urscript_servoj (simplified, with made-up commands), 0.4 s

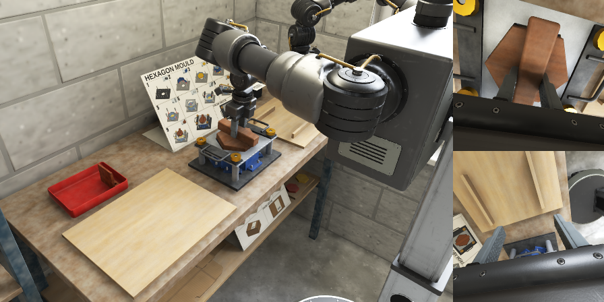R joints 107 39 -124 105 -64 7 65, 514 -312 196, 0 0 -100, -100 2 0, 80. L joints 92 -8 -116 73 -65 4 -4, 543 -22 129, 9 1 -100, 5 -100 0, 34. Torso joints 859. Camera -144 808 786, 55 -62 -57, -74 -67 1
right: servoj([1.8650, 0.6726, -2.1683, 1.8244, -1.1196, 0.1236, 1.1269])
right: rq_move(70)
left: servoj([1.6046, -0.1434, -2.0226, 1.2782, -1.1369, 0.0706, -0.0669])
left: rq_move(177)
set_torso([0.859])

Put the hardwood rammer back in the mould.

right: servoj([1.8653, 0.6735, -2.1683, 1.8262, -1.1196, 0.1228, 1.1277])
left: servoj([1.5801, -0.1693, -2.0401, 1.1511, -1.1445, 0.1891, -0.1554])
left: rq_move(253)
